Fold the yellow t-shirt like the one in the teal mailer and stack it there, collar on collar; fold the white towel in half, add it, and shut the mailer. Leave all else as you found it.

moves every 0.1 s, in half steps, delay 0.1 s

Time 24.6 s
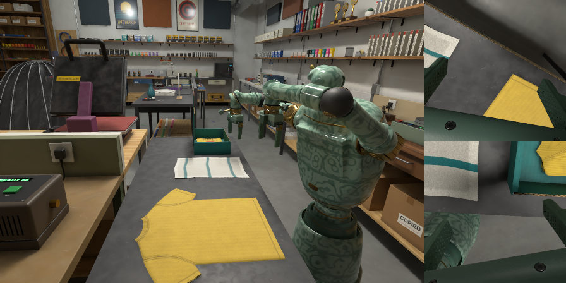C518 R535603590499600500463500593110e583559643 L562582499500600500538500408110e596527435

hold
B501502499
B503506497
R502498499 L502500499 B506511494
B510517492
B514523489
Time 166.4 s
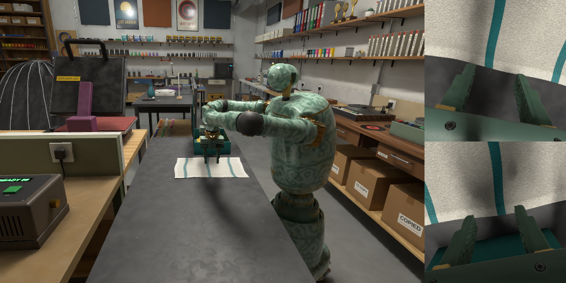C518 R498617572500600500400500491046e518568641 L502617522500600500600500508047e535551459

hold
R503510500 L500512500
R501524502 L500526500
R500536503 L500536500
R500540503 L503540500
R501542502502502499500 L503540500
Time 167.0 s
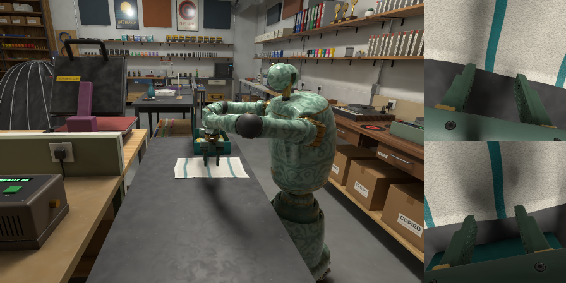C518 R498621572500600500400500492046e518572641 L501622522500600500600500508047e535553459

R501542502 L501540502
R501536502 L500538500
R501530502 L500532500
R501516502 L500516500
R502506499 L503506500
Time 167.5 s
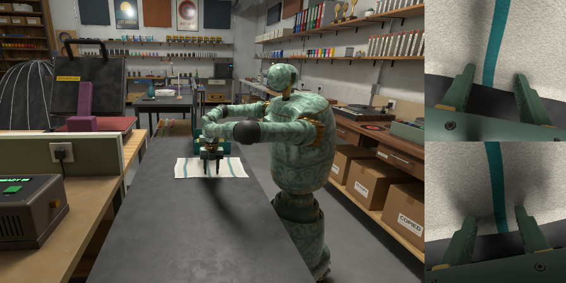C518 R498632573501600500400501493046e518578641 L501632522500600500600500508047e533559459

hold
hold
L500498500
R501500502 L500500500
R501502502 L500502500
R501504502 L503504500
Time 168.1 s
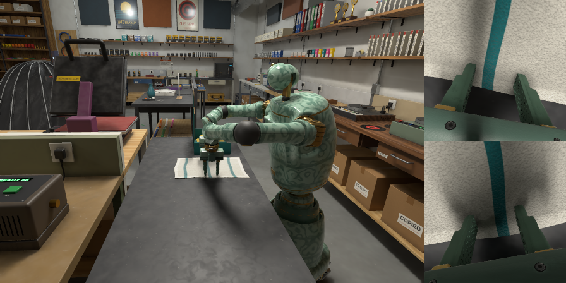C518 R498633573500600500400500493046e519579641 L501633522500600500600500508047e533560459

R502506499 L501506502500500500497
R502506499 L500506500
L500506500500500500490
R500506500
L502504499500500500509
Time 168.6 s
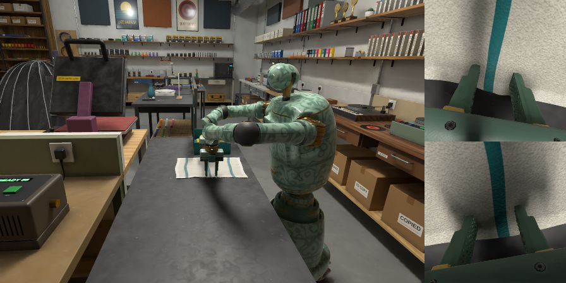C518 R498633573500600500400500493046e519579641 L501634522500600500600500508037e533560460

hold
hold
hold
R500504500500500500490 L500504500499500498495
R500504500500500500490
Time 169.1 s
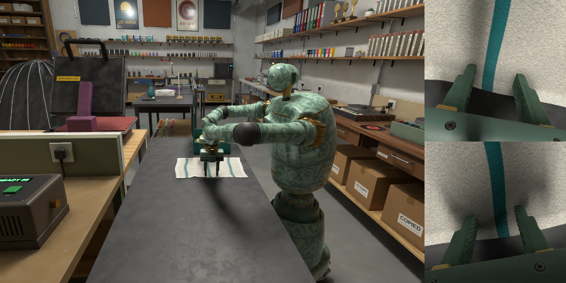C518 R498633573500600500400500493046e519579641 L502634522500600500600500508045e533560459

R501504502499500498505
R503504500499500498504
R502504499500500500490 L500504500500500500493
R500506500500500500490
R501506502500500500497 L502504499500500500495
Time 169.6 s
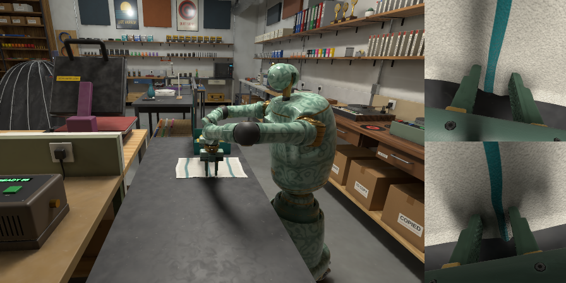C518 R498633573500600500400500493032e519579641 L501634522500600500600500508034e533560460

R501504502
R501504502502500499493 L500506500500500500494
hold
R500506500500500500495 L500504500500500500494
R500506500500500500500
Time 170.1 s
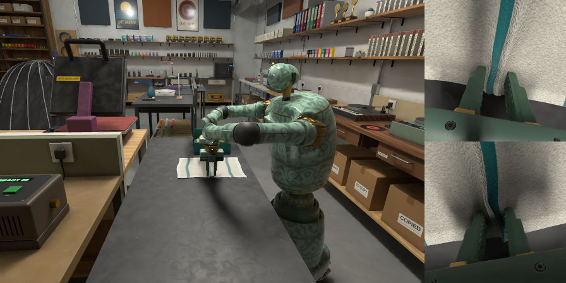C518 R498633573500600500400500492023e519579641 L501634522500600500600500508024e533560460

R501504502500500500494 L502504499500500500495
hold
R500506500500500500495 L499506498500500500495
hold
L500504500
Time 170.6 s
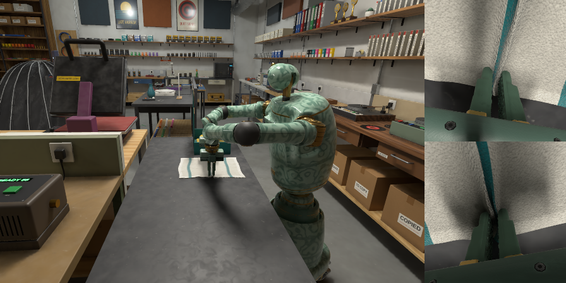C518 R498633573500600500400500492009e519579642 L501634522499600500600501508009e533560460

hold
hold
R501504502
hold
hold
R500506500
hold
hold
hold
L502506499
hold
hold
hold
L500504500
R500504500
hold
hold
R501506502
L502506499
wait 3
R500506500502500499500
hold
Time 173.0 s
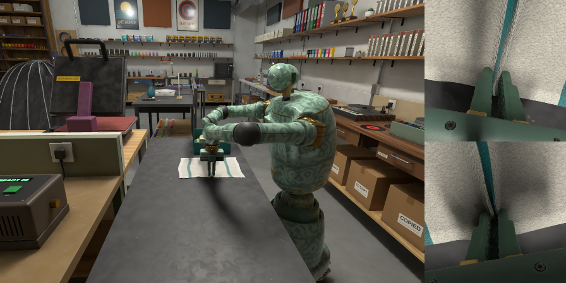C518 R498633573500600500400500492008e519579642 L501634522499600500600501508009e533560460

hold
hold
R500504500
hold
hold
L500504500
R501506502
hold
L502506499
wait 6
L499504498
hold
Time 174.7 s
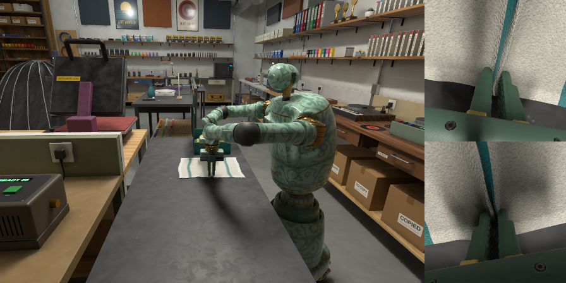C518 R498633573500600500400500492008e519579641 L501634522499600500600501508009e533560460

L500506500
hold
hold
hold
L502504499
hold
hold
hold
L500506500
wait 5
R503494500 L502492499
R503482500 L502480499
R503472500 L502470499
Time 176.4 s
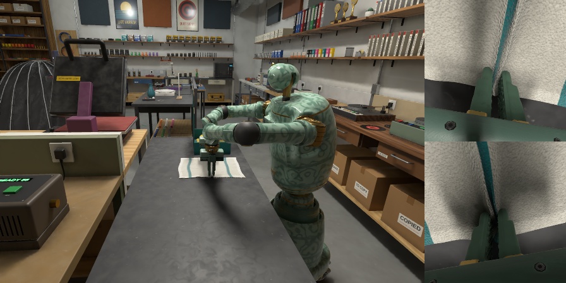C518 R498633573500600500400500492008e519579641 L502633522500600500600500508009e533560460

R503468500 L504466499
R503466500 L506466501500500497500
R503466500 L506466501
R506464501 L504462499
R508460501 L507458500
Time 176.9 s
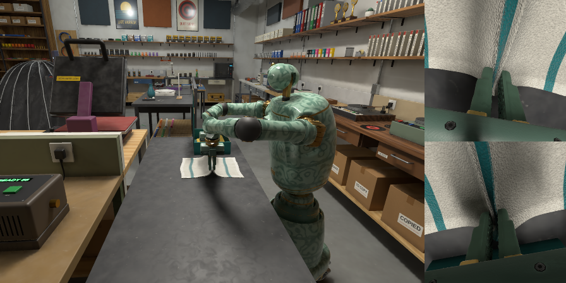C518 R499625573500600500400500492008e518573642 L502625522501600500600499508009e534555459

R508458501500498503500 L510456500500500503500
R508456501499500506500 L510454500499500506500
R511452502499500506500 L513454500498500507500
R514448502500500507500 L514450502498500507500
R517448502500500507500 L517448502499500506500
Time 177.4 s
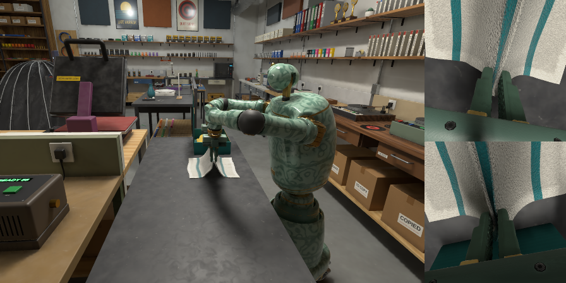C518 R501614573497600499400497492008e519565643 L504614522497600500600503508009e536548458

R518446504500500507500 L518446501499498506500
R518446504499500506500 L520446500500500507500
R520446503499500506500 L521444501499500508500
R520446503500500507500 L521446501498500507500
R520446503500500507500e509466506 L520448503498500507500
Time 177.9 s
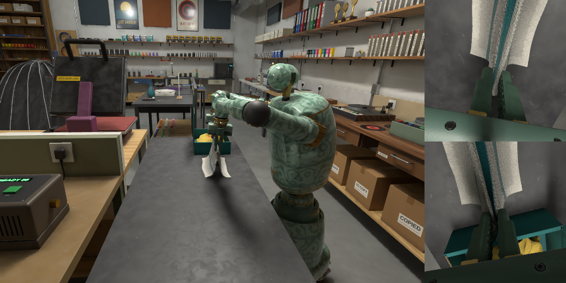C518 R505600573491600499401491492008e520555645 L509600522491600499599509508009e540540456

R517448502499500508500 L518450501499500506500
R517452502499500508500 L516452501499500506500
R514454502500500507500 L516454501499500508500
R514456502500500507500 L514456502499500508500
R511458502500500507500 L513458500499500508500
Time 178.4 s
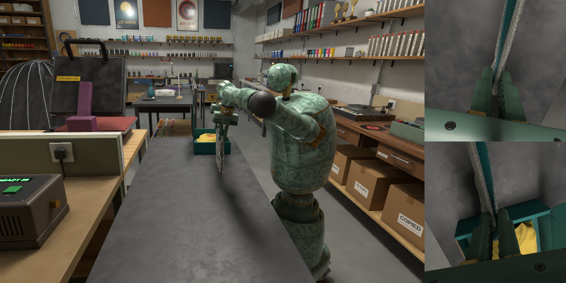C518 R510587574484599498402484492008e523545646 L513587523485599498598515508009e545532455

R511460502499500508500 L513462500498500507500
R511464502499500506500 L513464500498500507500
R511466502499500506500 L511466502498500507500
R511468502499500506500 L510468500500500507500
R511468502500500507500 L510470500499500506500
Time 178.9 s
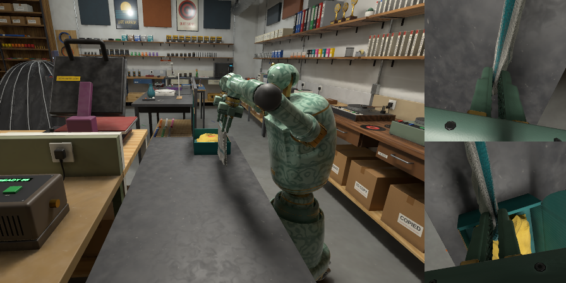C518 R512577574478598497403478492008e527538646 L516577523478598497597522508009e548526456

R508470501500500507500 L510470500499500506500
R508474501499500506500 L510472503499500506500
R506484501 L506482501
hold
R501498502
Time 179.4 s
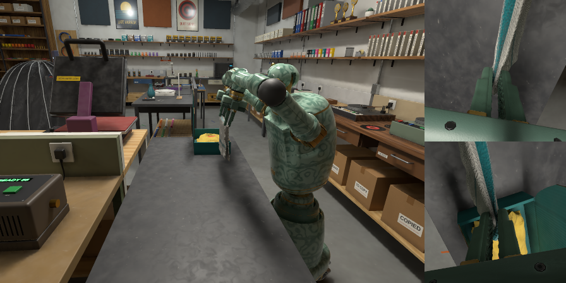C518 R515571574473596497404473493008e529533646 L518570524473596497596527508009e551523456

hold
hold
hold
R500500500 B499498500
B498492500
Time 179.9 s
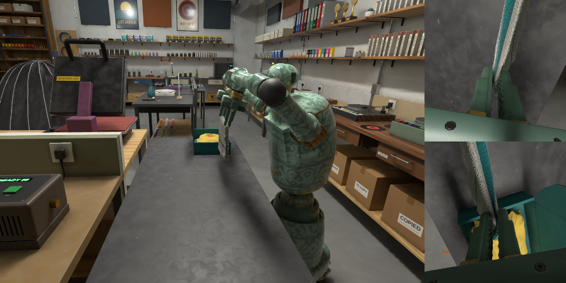C518 R515570575473596497404473493008e529533647 L518570524474596497596527508009e551523456

B496485500
B494477500
B492470500
B490463501
B489458501
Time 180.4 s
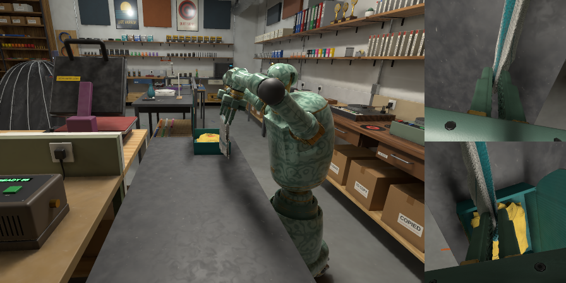C518 R516571583473596497404473492008e531533656 L520571532474596497596527508009e553523465

B488454500
B487450500
B486446500
B485444501
B485443500
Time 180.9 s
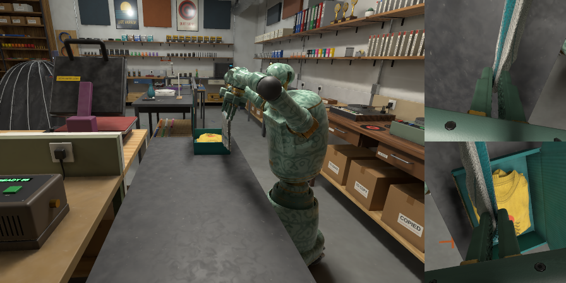C518 R520571608473596497404473492008e534533681 L523571558474596497596527508009e557523490

B485443500
B485444500
B485447501
B487450501
B488454500
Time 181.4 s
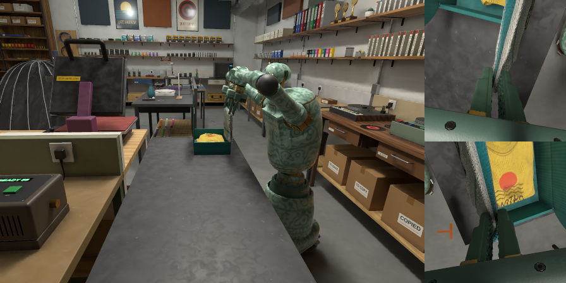C518 R524571639473596496404473492008e539533710 L528570588474596497596527508009e561523520

B489458500
B490465500
B492470500
B494478500
B496485500
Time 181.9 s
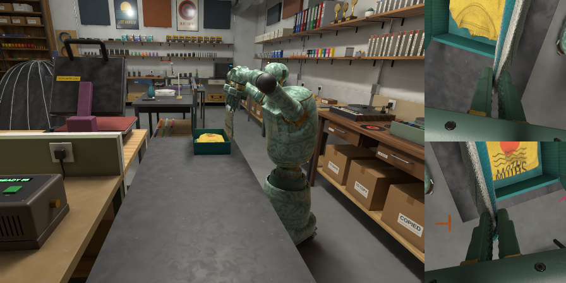C518 R527571659473596496404473492008e542533731 L531570609474596497596527508009e565523541

B498493500
hold
hold
hold
hold
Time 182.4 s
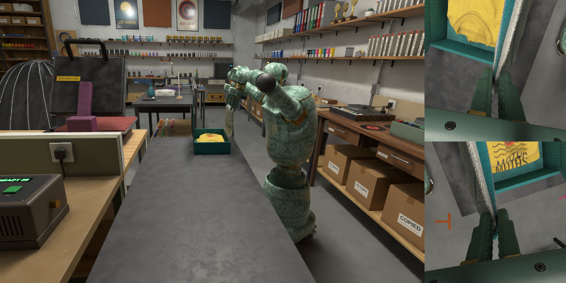C518 R528571663473596497404473492008e542533735 L532571612474596497596527508009e565523545

hold
hold
hold
hold
hold
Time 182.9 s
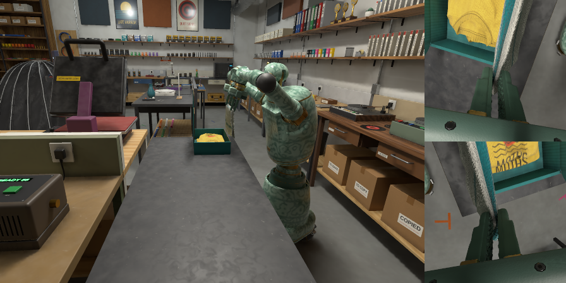C518 R528571663473596497404473492008e542533735 L532570612474596497596527508009e565523545

hold
hold
hold
hold
hold
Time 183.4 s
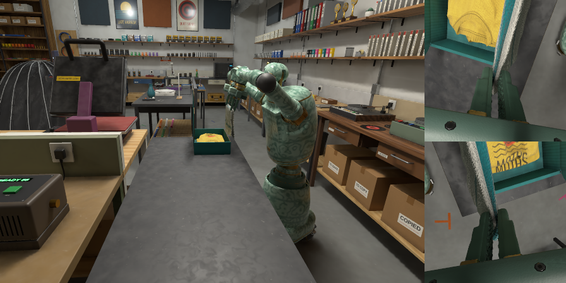C518 R528571663473596497404473492008e542533735 L532570612474596497596527508009e565523545

hold
hold
R504510492 L504510492
R507520482 L507520482
R506524478 L507524477
R507522480 L506522478
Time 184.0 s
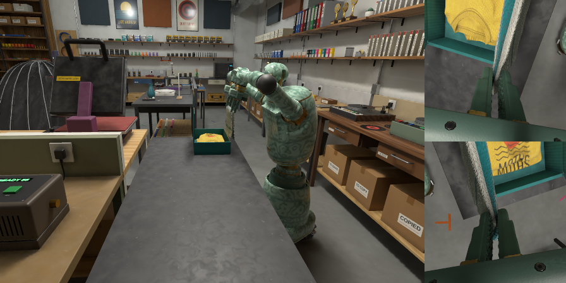C518 R528573661473596497404473492008e541533734 L532573610474596497596526508009e565524543

R505522484 L505522484499500498500
R505522486500500497500 L505522486
R501522492 L503522490
R498520494500500500500 L500520493
R492518496 L492518496
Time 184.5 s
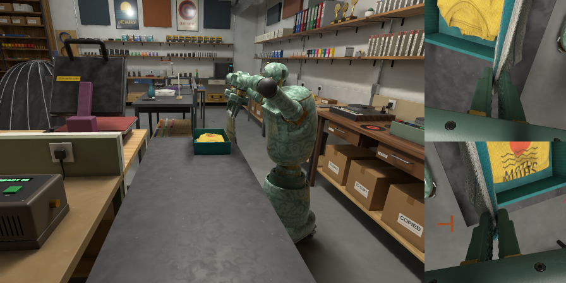C518 R529579657475597497404475492008e538536730 L533579606474597497596526508009e566528539

R483518498 L482518496501500502500
R472518496500500503500 L472518496
R465516497 L464516495500500503500
R459516496 L459516496
R458518497 L458518497
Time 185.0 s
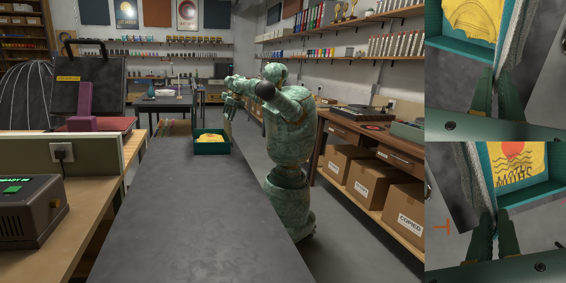C518 R522584656473596497404473492008e536540729 L526584605473596497596527508009e564531538

R459520496501500504500 L459518496500502503500
R462520496499500506500 L464520495499502506500
R465520497499500506500 L465518497500500507500
R463520498499502506500 L463520498499500506500
R463522498499500506500e490532497 L460522497499500506500
